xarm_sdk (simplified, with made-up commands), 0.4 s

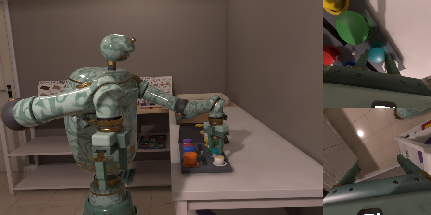R 341 -563 192, 1 0 -100, -1 100 0, 110. L 550 39 61, 0 1 -100, 81 -59 0, 46. Base. Camera 655 -1161 490, -28 94 -19, 96 28 -4
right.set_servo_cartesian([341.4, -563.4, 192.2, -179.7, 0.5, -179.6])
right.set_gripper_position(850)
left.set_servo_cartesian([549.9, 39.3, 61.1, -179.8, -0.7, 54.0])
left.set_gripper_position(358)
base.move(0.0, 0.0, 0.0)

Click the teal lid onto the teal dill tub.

right.set_servo_cartesian([341.3, -563.1, 192.4, -179.7, 0.5, -179.6])
left.set_servo_cartesian([550.2, 39.3, 61.2, -179.8, -0.6, 54.0])
left.set_gripper_position(474)
base.move(0.0, -0.1, 0.0)
